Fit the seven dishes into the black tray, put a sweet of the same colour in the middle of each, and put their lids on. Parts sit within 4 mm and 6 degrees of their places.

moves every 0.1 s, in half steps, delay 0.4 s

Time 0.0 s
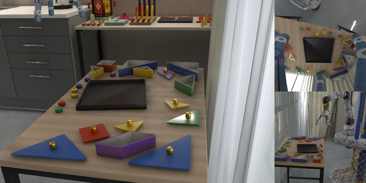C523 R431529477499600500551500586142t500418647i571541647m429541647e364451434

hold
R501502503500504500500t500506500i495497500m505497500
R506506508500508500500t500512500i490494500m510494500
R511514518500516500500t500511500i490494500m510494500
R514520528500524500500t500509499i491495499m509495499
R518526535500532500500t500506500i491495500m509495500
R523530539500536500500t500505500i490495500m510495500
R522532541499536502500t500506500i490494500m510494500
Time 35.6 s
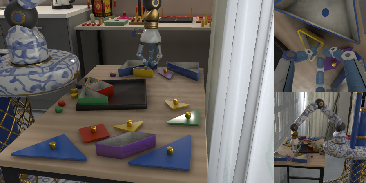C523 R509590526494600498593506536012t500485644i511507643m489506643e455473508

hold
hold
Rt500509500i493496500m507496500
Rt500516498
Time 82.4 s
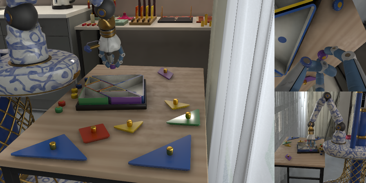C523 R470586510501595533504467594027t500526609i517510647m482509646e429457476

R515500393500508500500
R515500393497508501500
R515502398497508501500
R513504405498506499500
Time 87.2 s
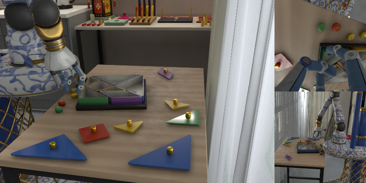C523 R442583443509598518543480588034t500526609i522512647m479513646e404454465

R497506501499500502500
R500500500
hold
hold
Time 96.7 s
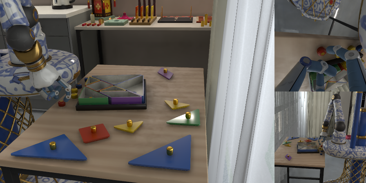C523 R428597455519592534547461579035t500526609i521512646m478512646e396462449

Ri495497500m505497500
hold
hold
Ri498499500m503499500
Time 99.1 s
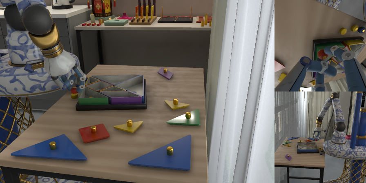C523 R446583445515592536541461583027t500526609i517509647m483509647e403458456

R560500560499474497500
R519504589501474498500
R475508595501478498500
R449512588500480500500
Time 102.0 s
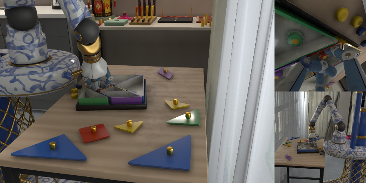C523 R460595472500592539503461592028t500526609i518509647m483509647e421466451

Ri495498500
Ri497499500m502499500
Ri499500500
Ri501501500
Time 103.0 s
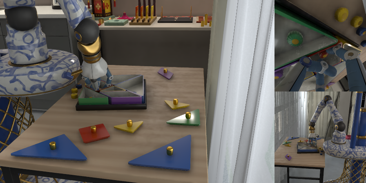C523 R460595472500592539503461592033t500526609i521512647m479512647e421466451

R523450550496486501500
R535470577494478500500
R543486592492472499500
R544496595490472499500
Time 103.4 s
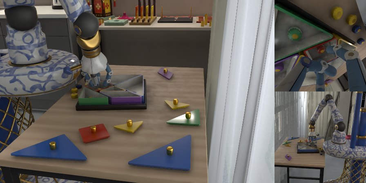C523 R460591472501592539503461592034t500526609i521512647m479512647e418462455

R544498595490472499500
R544500595492472497500
R544500595492472497500
R543502592493472496500
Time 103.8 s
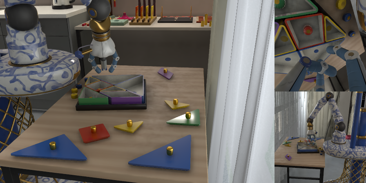C523 R467582486495594534488466593035t500526609i521512647m478512647e421457466

R539508585493474496500
R533512572493478496500e544516546
R523516550495486496500
R513518530499492497500
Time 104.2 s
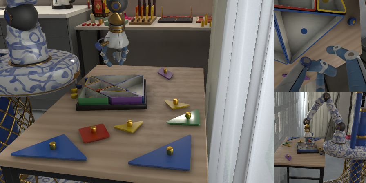C523 R476582506490596525468473591035t500526609i521512647m478512647e432459476

hold
R501504503
hold
hold
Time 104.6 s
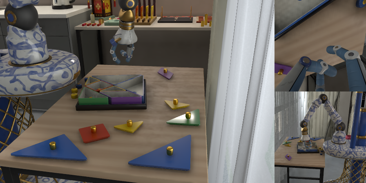C523 R482585522488598518453478586035t500526609i521513647m478512647e442463485

hold
R500498500 B497496500
B492490500
B487483500
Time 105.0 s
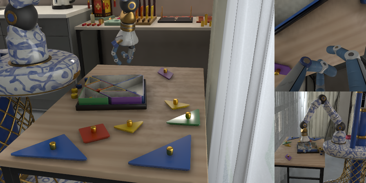C523 R483587523488598519452478585035t500526609i521513647m478512647e443464485

B482476500
B478470500
B474466500
B471463500
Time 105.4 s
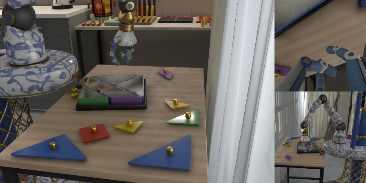C523 R481587522488598518452478585035t500526609i521513647m478512647e441464484

B469460500
B468459499
B469459499
B471461500
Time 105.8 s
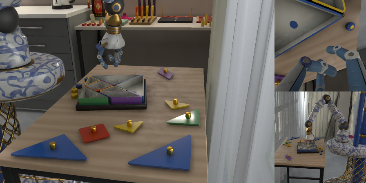C523 R468586510488598519452478585035t500526609i521513647m478512647e430464474

B473464500
B475468500
B479473500
B484479500
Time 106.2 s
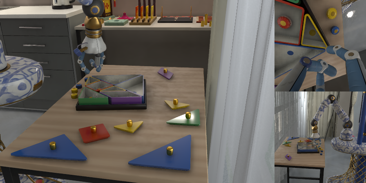C523 R451586496489598519452478585035t500526609i521513647m478512647e413464460

B490486500
B495493500
hold
hold
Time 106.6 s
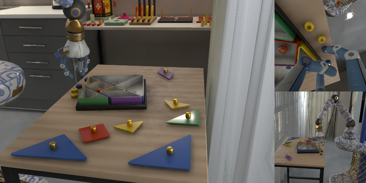C523 R438586485489598519452478585035t500526609i521513647m478512647e400464448

hold
hold
R498514499
R499530497
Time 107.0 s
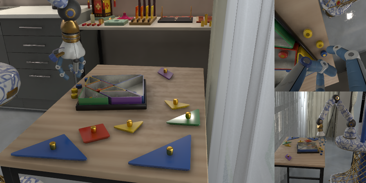C523 R436586483489598519452478585035t500526609i521513647m478512647e396464445

R499544497
R499550497
R498542499499500497500
R500530500
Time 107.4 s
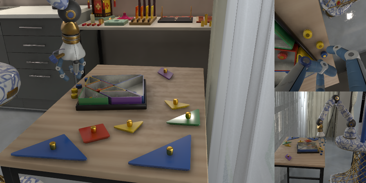C523 R436589483488598519452478585035t500526609i521513647m478512647e397464445

R500514500
hold
hold
R500500500
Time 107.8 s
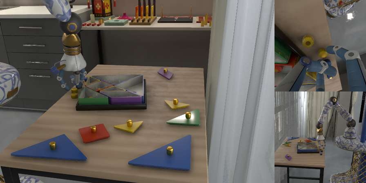C523 R436598482489598518452479585035t500526609i521513647m478512647e403469445

Ri495497500m505497499
hold
hold
hold
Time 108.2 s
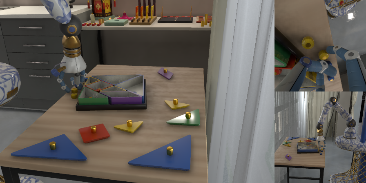C523 R436599482489598518452479585035t500526609i521513647m478512647e404470445

Ri496498499m504499500
Ri495498499m505498500
Ri494498498m507498499
Ri493498498m508498499
Ri492499497m508499497
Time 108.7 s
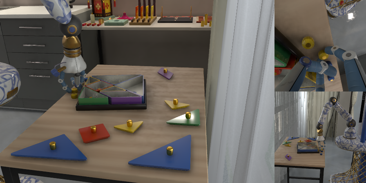C523 R436599482489598518452479585029t500526609i518510647m482510647e404470445

hold
hold
hold
hold
R500486500
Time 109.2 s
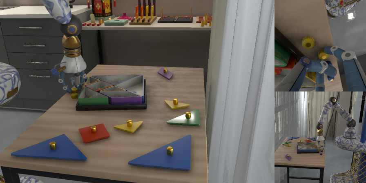C523 R436599482489598518452479585027t500526609i518509647m483509648e404470445

R500466500
R498442499
R502426501500496500500
R509436503499482502500
R518460508501468503500
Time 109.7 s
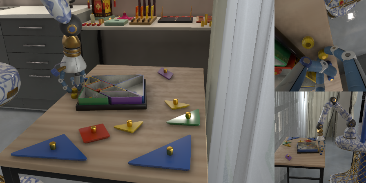C523 R436598482489598518452479585027t500526609i517509647m483509647e403470445

R525480508502462501500
R523490508500462500500
R523496508500462500500
R523498508500462500500
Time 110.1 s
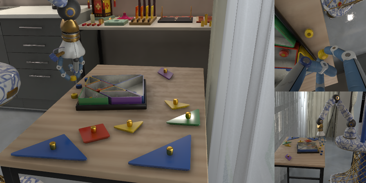C523 R436585483489598517447479582027t500526609i517509647m483509647e395463445

R523498508500462500500
R523500508500462500500
R523502508500462500500
R523502508501462498500
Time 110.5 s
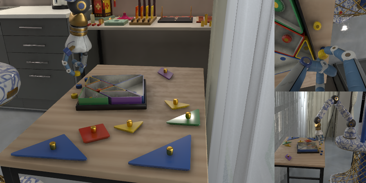C523 R441582484484598514426479564027t500526609i517509647m483509647e399466444

R523502508501462498500
R523502508500464500500
R521506507500466500500
R519508506500468500500
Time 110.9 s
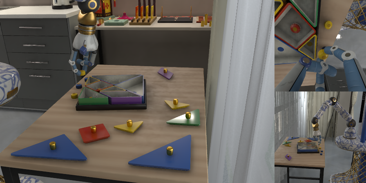C523 R446582486480598509411478541027t500526609i517509647m483509647e405471444

R513510504500476500500
R507512504500486500500
R504508501
R502502501501498498500
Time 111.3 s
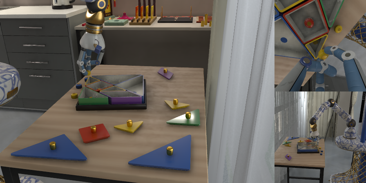C523 R451583487479598504403478515027t500526609i517509647m483509647e409476445

R500500500
hold
R498502499
R500510500
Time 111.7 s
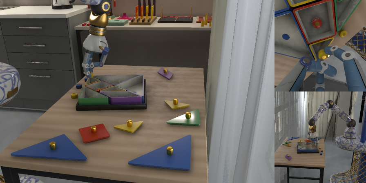C523 R453585488478598501402478502027t500526609i517509647m483509647e412479446

R500520500
R499526502
R500526500
R500520500
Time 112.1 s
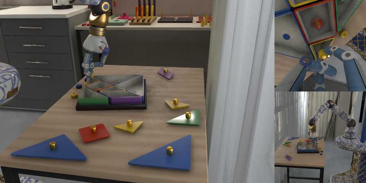C523 R453585488479598501402479502027t500526609i517509647m483509647e412479446

R500516500
hold
hold
hold
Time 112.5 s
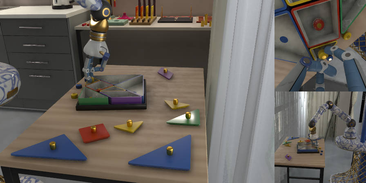C523 R453590488479598501402479502027t500526609i517509647m483509647e414481446

hold
Ri504503500m496503500
Ri507504500m493504500
Ri509505500m491505500
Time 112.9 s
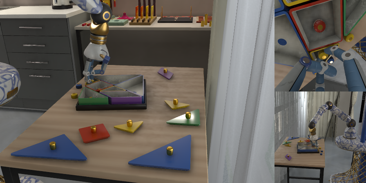C523 R453592488479598501402479502027t500526609i517509647m483509647e415483446

Ri505503500m495503500
Ri499500500m501500500
Ri496497500m504498500
Ri494496500m505497500
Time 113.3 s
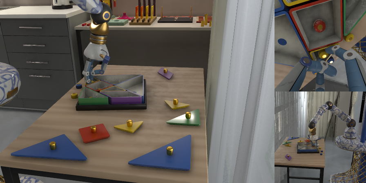C523 R453592488479598501402479502034t500526609i521512647m479512647e415482446

Ri497499500m502499500
Ri500501500
Rm499501500
hold
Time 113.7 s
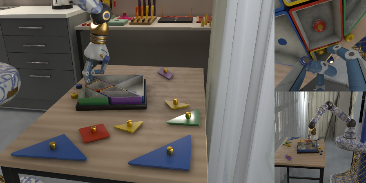C523 R453592488479598501402479502035t500526609i522512647m478512647e415482446

hold
R500486500
R497472501
R493462502498508499500m500500499
R488458504498518499500
R481468506500528500500
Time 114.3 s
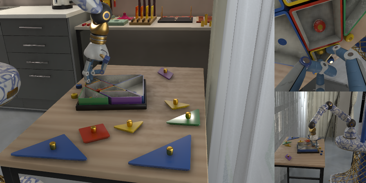C523 R453592488479598501402479502034t500526609i521512647m479512647e415482446

R477482507501534498500
R477492507499536497500
R476496509498536499500
R476500509500536500500
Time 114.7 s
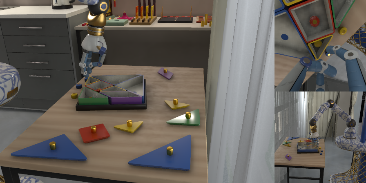C523 R451584489480598503403480511034t500526609i521512647m479512646e411477447

R476500509501536498500
R476502509499536497500
R476504509498536499500
R478508509498532499500
